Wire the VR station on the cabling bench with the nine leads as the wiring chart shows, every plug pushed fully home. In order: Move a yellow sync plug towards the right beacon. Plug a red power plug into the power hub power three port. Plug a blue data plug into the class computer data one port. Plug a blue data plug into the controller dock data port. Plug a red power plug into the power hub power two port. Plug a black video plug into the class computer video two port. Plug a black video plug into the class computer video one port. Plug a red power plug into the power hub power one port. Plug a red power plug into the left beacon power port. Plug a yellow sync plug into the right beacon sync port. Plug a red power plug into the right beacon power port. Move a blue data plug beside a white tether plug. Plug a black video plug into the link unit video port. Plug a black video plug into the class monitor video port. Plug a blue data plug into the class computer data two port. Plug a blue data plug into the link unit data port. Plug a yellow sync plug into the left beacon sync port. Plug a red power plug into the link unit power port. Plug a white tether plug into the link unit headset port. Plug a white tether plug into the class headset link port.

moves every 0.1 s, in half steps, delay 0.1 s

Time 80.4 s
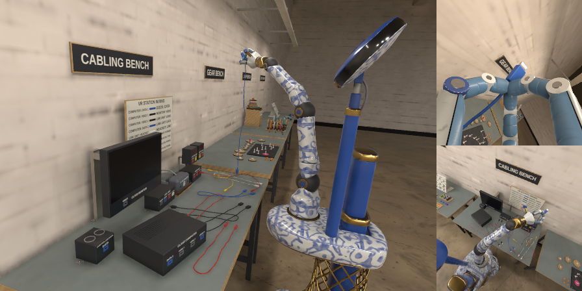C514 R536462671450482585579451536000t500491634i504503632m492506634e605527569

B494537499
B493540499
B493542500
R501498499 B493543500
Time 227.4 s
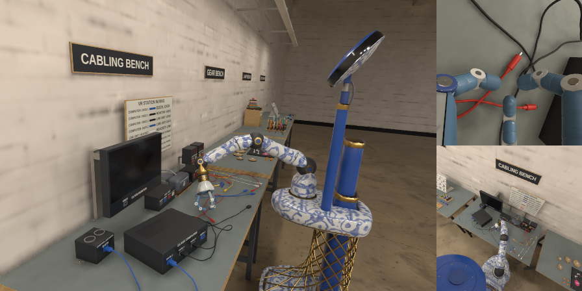C514 R498659564524584451441473424024t500480632i517509633m483511633e556575613

R511524474500478500500
R510524481500482500500
R505520490500486500500
R500516497
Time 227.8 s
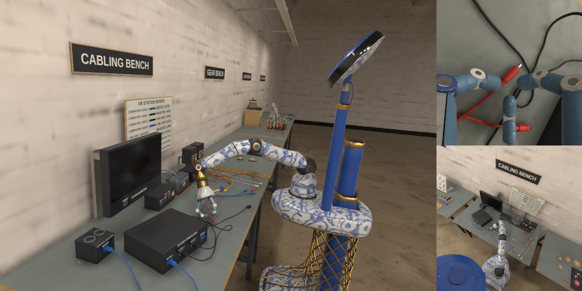C514 R501664559532584456454473415024t500480632i517509633m483511633e554582608

R500516500500498500500
R500514500
R500514500m500499500
R500512500
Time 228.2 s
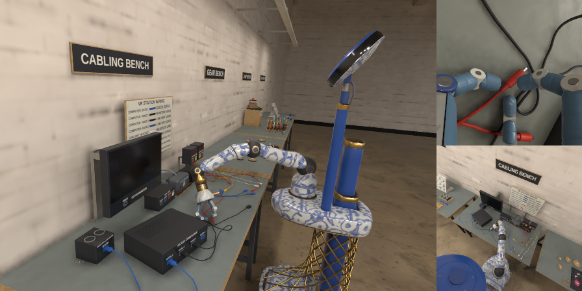C514 R501668558534584457457473414024t500480632i517509633m483511633e553586607

hold
hold
R501506499t500504501i495498500m504497500
R501502499
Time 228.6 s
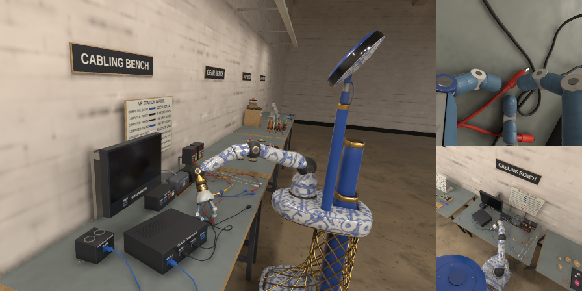C514 R501668558533584457457473414023t500481632i517509633m483511632e553586607

R501500499t500504501i495498500m504497500
Rt500504500i495497500m504497500
R500500500t500504500i496497500m504497500
Rt500504500i500499500m504497500
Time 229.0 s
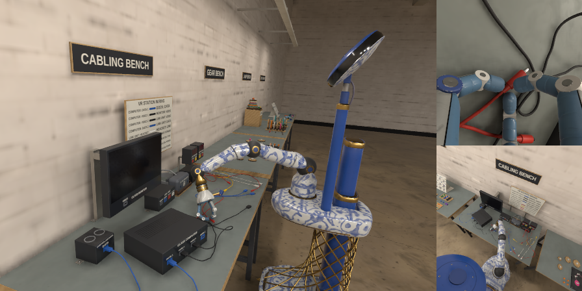C514 R501668558534584457457473414013t500485633i512507633m488507633e553586607

Rt500504500m504497500
R500500500t500502500i500500499m504497500
R500494500t500501499i496498498m502499498
R500486500t500503497i494497496m504497495
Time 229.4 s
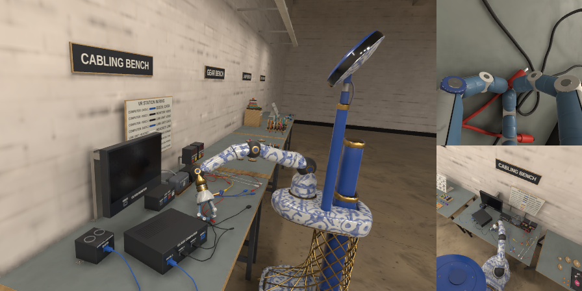C514 R501668558534584457457473414007t500489633i512506633m491505634e553586607

R500478500i495497497
R500472500t500502498i498499499m503498497
R500472500t500503498i497498499m505497497
R501478501t500504498i497498499m505497496
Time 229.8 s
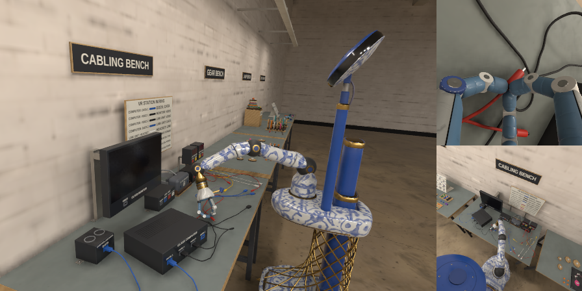C514 R501664558534584457457473414004t500489632i508504630m491505633e554583608

R501488501
R500494500i498499499m505496496
hold
hold
